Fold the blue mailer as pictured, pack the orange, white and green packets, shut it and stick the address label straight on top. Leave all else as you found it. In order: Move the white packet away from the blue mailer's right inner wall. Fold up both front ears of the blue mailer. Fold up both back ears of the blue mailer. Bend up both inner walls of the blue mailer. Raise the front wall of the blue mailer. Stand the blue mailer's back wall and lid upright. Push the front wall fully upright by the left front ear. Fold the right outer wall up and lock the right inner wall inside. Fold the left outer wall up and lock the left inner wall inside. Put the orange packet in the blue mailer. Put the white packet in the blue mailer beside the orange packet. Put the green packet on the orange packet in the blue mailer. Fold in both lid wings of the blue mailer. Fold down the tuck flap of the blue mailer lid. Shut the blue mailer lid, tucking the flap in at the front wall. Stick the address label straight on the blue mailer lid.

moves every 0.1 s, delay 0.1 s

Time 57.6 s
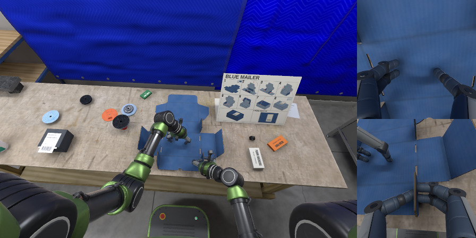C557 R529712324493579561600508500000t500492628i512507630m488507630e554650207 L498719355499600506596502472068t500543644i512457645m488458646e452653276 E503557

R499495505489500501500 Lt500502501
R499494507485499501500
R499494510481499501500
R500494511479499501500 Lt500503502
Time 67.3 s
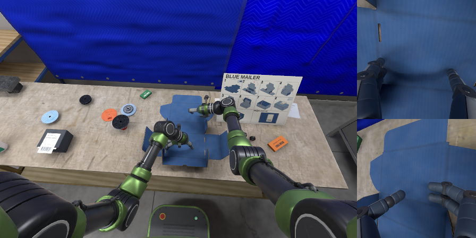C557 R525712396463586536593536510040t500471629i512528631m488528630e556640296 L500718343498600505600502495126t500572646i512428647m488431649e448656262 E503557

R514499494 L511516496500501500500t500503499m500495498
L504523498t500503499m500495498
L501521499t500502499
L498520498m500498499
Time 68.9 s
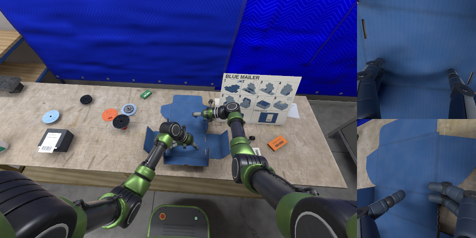C557 R530713392463585537593536509040t500471629i512528631m488528630e558644293 L506720344500600505600501494126t500574646i512426646m488426646e450656266 E503557

R499486489502500500500 Lt500504498
R499485487502500500500
R499484484503500500500
R499484482503500500500 Li500502501
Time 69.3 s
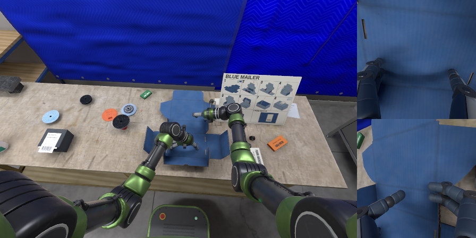C557 R530708388463584540593535511041t500471629i512528631m488529631e558647286 L506720344499600505600501494126t500575645i512426646m488426646e450656266 E503557

R499485480503500500500
R498486478503501500500m500498499
R498488477503501500500
R498491479
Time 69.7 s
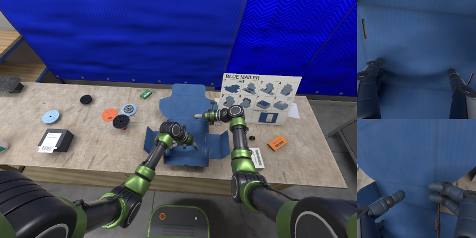C557 R530703383464583543593535512040t500471629i512528631m488529631e557651278 L506720344499600505600501494126t500575645i512426646m488426646e450656266 E503557

hold
hold
hold
R500502499
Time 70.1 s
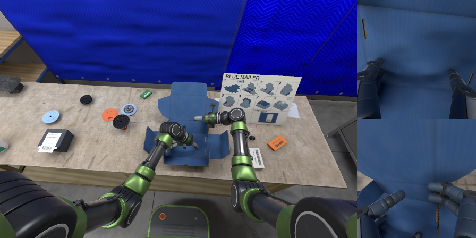C557 R530701379464582545593534513040t500471629i512528631m488528630e556653272 L506720344499600505600501494126t500575645i512426646m488426646e450656266 E503557

Rm500498500 Lt500504499
hold
R500501495500500501500
R499500487502500501500
R499499479503501500500 Lm500498500
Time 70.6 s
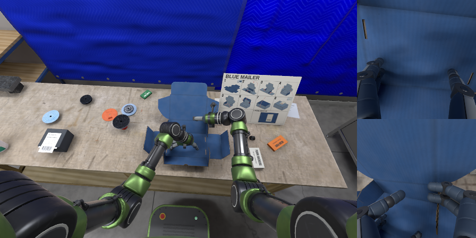C557 R530701378464582545593534513040t500471629i512528631m488527631e556654270 L506720344499600505600501494126t500575646i512426647m488426647e450656266 E503557

R498500474503501500500m500500499 Li500501501
R498502472503501500500m500501500 Lt500504498
R498505472504501500500 Lm500498500
R498508472504501501500m500502501
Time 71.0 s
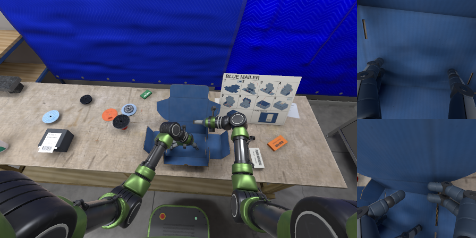C557 R529700371464580548593533514039t500471629i512528631m488526630e555656261 L506720345499600505600501494126t500575646i512426647m488426647e450656267 E503557

R499511472504500501500
R499511477503500501500m500503501 Lt500504498
Li500501500
R499507494m500504502
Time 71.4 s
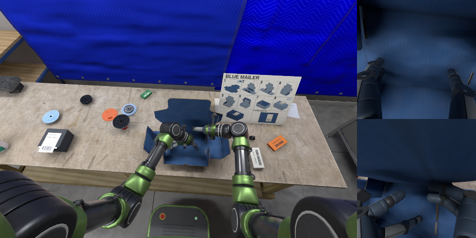C557 R529701364464578552593533515039t500471629i512528631m488526629e554657253 L506720345499600506600501494126t500575646i512426647m488426647e450656267 E503557

Lt500504498m500498499
Rm500505502
hold
Rm500505503
Rm500505503 L497512498m500497498
Rm500506503 L497498498
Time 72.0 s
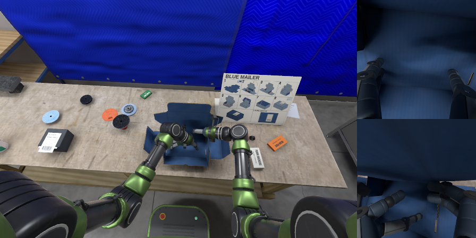C557 R529701362465577552593532516039t500471629i512528631m488527630e554657251 L506720345499600505600501494126t500575645i512426647m488426647e450656267 E503557

R500506500 L497491498
L498490498
Rm500507504 Li500499500m500498500
L500495499t500498501m500501501
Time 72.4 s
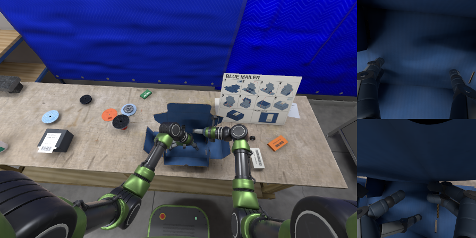C557 R529701361465578552594532515039t500471629i512528631m488526629e553657249 L505718343498600505600502494126t500578644i512427647m488424645e450656264 E503557

Rm500508504 Lt500497501m500502501
Lt500497502
Lt500498501
Rm500508504
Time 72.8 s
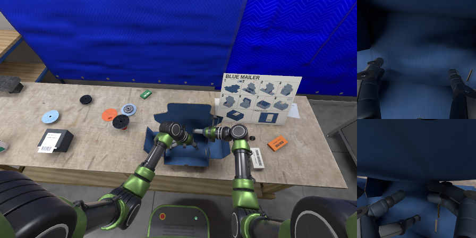C557 R529701361465578552594532515039t500471629i512528631m488527630e553657250 L505717343498600505600502494126t500575645i512426647m488426646e450656264 E503557

L500498499t500495500i500504500m500505500
L499490498t500488500i500512500m500512500
L498482497501500500500t500488500m500512500
Rm500509504 L497477497502501498500t500489500i500510499m500511500
L496476496503501496500t500489500i500510500m500511500
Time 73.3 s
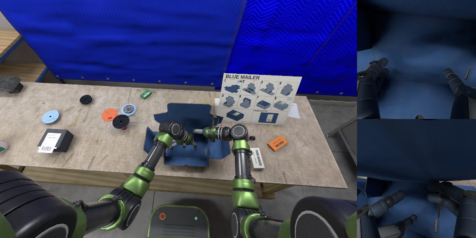C557 R529701361465578552594532515039t500471629i512528631m488527630e553657250 L505715343498600505600502494112t500565646i512436647m488436647e449656264 E503557

L496479496505501494500t500489500i500511500m500511500
L497483496506501494500t500489500i500511500m500511500
L498486497506501493500t500489499i500511499m500511498
L498489497506501493500t500489495i500511496m500512494
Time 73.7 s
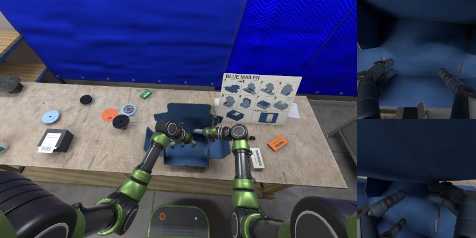C557 R529701361465578552594532515040t500471629i512528631m488527631e553657250 L504708342504599510600497493084t500551646i512450647m488450647e447657259 E503557

L498490498506502493500t500489490i500512491m500512489
L499491497507502493500t500487485i500514485m500513486
L499492498507502493500t500488488i500511487m500511489
L498493497507501493500t500497499i500500499m500501500
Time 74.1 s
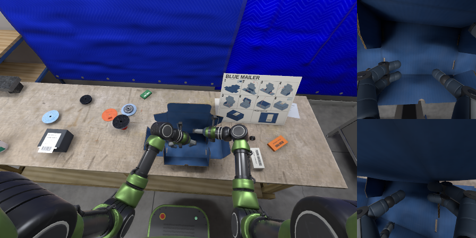C557 R529701362465578552594532515040t500471629i512528631m488527631e553657250 L503704341512598517599490490051t500535634i512467635m488467634e444657254 E503557

Rm500509503 L498492497506501493500t500491496i500505499m500506497
L498493497506501493500t500498498i500503498m500502498
Rm500510503 L498492497506502493500t500499497i500503496m500502497
L498493497507502493500t500501499i500500498m500500499
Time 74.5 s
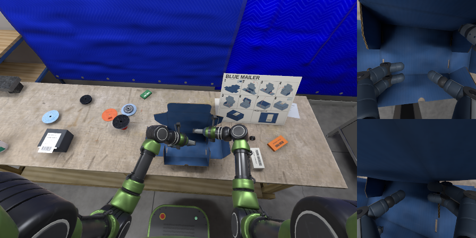C557 R529701362465578552594532515040t500471629i512528631m488528631e553657250 L503702341518596522598484489039t500528630i512471633m488472631e443657251 E503557

L497493496507502493500i500500499
L497492496507501493500
L496492495507501493500i500501500
Rm500508504 L495492495507501493500
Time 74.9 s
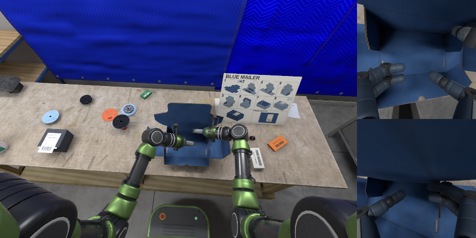C557 R529701362465578552594532515040t500471629i512528631m488529631e554657250 L502700340527592529596477485040t500529629i512471630m488472630e441657245 E503557

L493492493507502493500
L491492492508502494500
Rm500507503 L488491489508502495500
L486490488508502495500
